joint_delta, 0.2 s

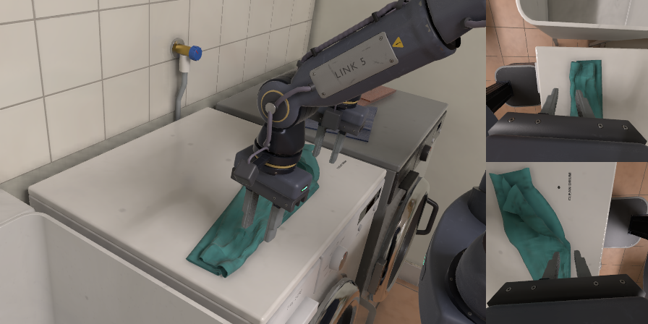R joints -56 41 -38 103 5 47 -73, 432 -39 84, 8 0 -100, -100 -5 -8, 28. L joints -8 17 -16 112 -20 45 89, 420 277 84, 9 -1 -100, 99 -11 9, 34. Torso joints 499. Base. Camera 174 824 525, 41 -78 -48, -86 -51 10

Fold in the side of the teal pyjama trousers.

R534498511481496509462500 L519505512486507506436500 B500500500
